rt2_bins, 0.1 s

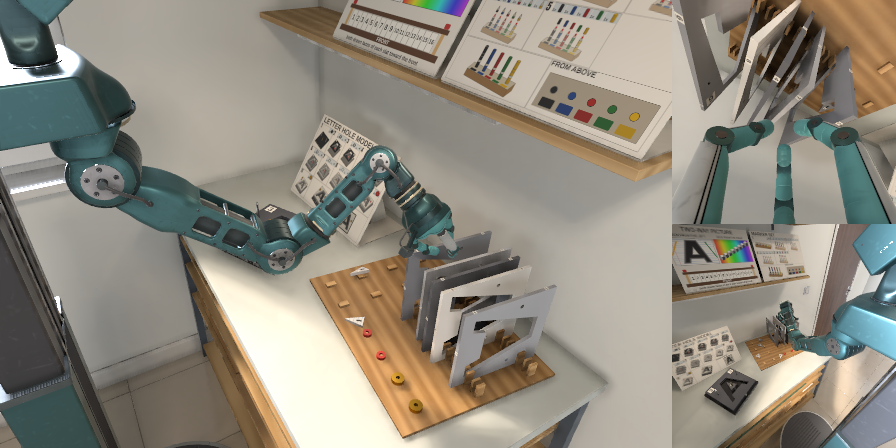R 671 -188 1110, 55 -4 -83, 7 100 -1, 28, tips 0 -23 152, 19 11 152, -19 11 153. Base. Camera 55 -792 1713, 42 72 -55, 87 -50 1

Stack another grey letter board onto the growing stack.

0 127 121 127 129 126 125 206 128 128 128 128 128 128 128 128 128 128 128 128
